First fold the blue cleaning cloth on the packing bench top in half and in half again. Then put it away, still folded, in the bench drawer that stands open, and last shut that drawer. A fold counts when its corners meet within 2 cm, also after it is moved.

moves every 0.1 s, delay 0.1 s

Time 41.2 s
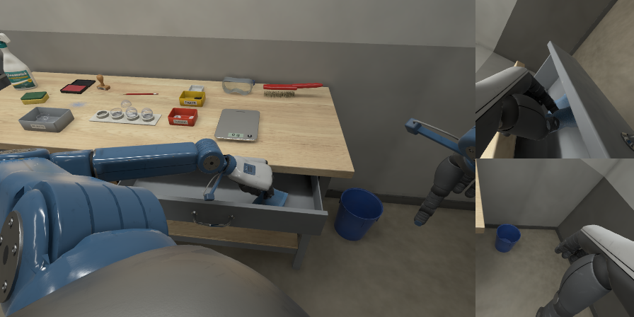C541 R613619348500600500578500562136t521484675i530648677m506649678r482650673l460647646e648578232 L515683402517594529402514512000t513435674i523413678m509436589r485439580l468441572e378604350

L469514504
L471513503
L481508501501500501500
hold
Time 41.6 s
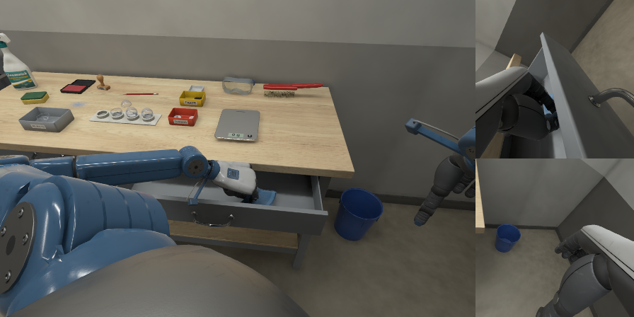C541 R613619348500600500578500562136t521484675i530648677m506649678r482650673l460647646e648578232 L505689403517594530402514511000t513435674i523413678m509436589r485439580l468441572e373603344

hold
hold
L500499499500500501500
Lt512471487i505533486
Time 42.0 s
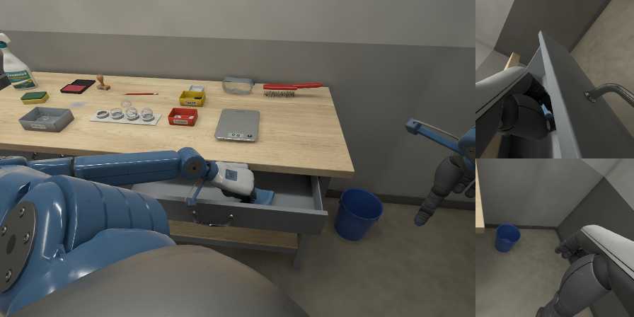C541 R613619348500600500578500562136t521484675i530648677m506649678r482650673l460647646e648578232 L504689403516594531402514511000t513435674i523413678m509436589r485439580l468441572e372602343

L499498499t511485493i503523491m500500503r500501502l501501502
Lt508512500i498503497m500501508r501503509l501502505
Lt505530502i495488500m500503512r500502507l502504509
Lt507531502i496484501m500502511r500502510l501502509
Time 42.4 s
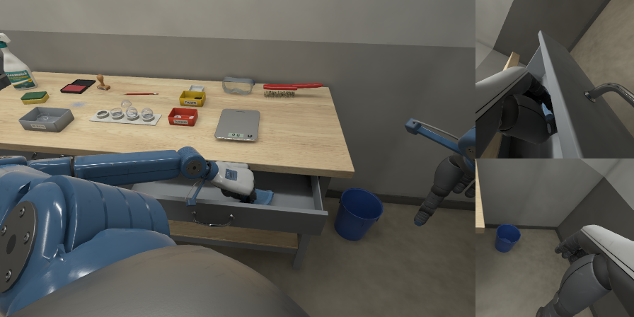C541 R613619348500600500578500562136t521484675i530648677m506649678r482650673l460647646e648578232 L504689403516594531402513511000t516443675i524414677m509437595r486442585l469443576e372602343

Lt504527501i497483502m499500507r500501507
L500498499t501510500i498494500m499500503r500502504l500500503
Lt499500500i499500500m500500503r500500502l501500502
Lt499496500m500500502
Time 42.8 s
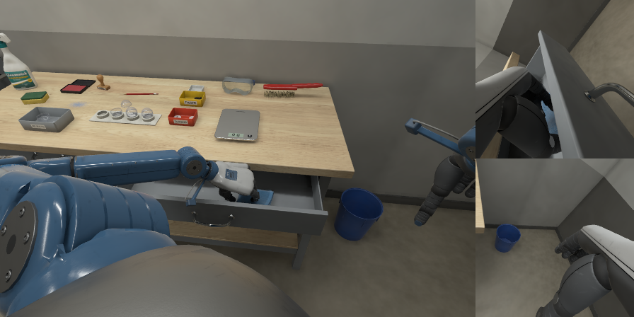C541 R613619348500600500578500562136t521484675i530648677m506649678r482650673l460647646e648578232 L504689403516594531402513511033t522472676i521397678m509438604r486443593l469444584e372602343

L500498499i500502500
hold
Li500501500
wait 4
L501498499
hold
hold
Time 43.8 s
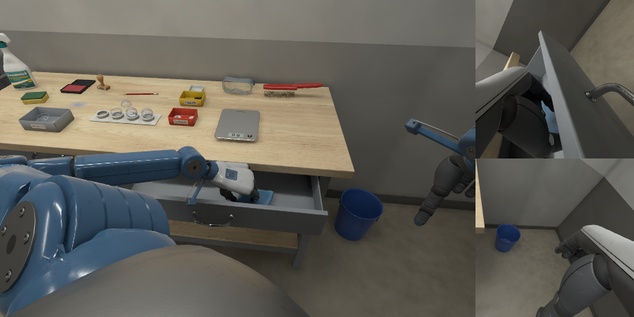C541 R613619348500600500578500562136t521484675i530648677m506649678r482650673l460647646e648578232 L504689403516594531402513511029t521468676i521398678m509439605r486443594l470444585e372602343

hold
L497484499499500500500
L495469500497501500500e496499495
L495457500496501500500e497505492
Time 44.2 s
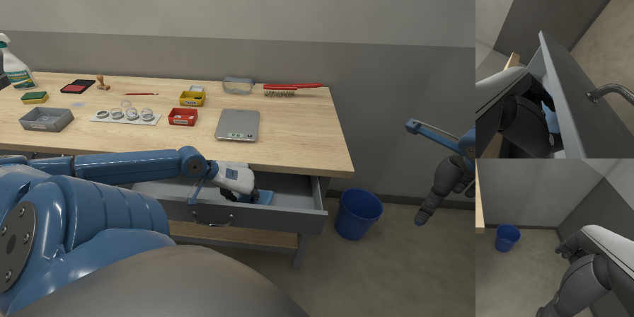C541 R613619348500600500578500562136t521484675i530648677m506649678r482650673l460647646e648578232 L503685404516594530402513511029t521468676i521398678m509439605r486443594l470444585e371601342

L496455499494501501500e500504498
L499453501490501502500e506504507
L501453503486502502500e511500518
L503455505484502502500
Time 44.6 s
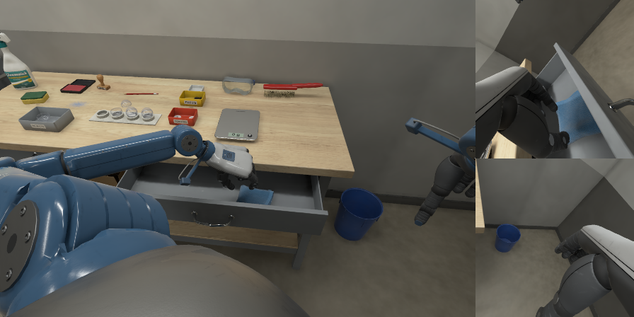C541 R614618348500600500578500562136t521484675i530648677m506649678r482650673l460647646e648578232 L502670404516596522402513512028t521468676i521398678m509439605r486443594l470444585e371603341

L503461504484502502500
L502475502489501502500
L500489500
hold
